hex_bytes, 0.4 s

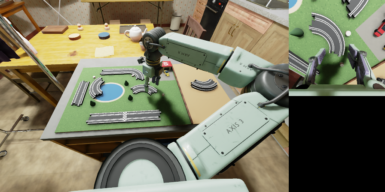R 37 435 413, 0 100 0, 65 0 76, 66. Base. Head -4 52. Camera 1330, 0 79 61, 100 0 0

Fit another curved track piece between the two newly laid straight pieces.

8008008A9800800800734800800800800800
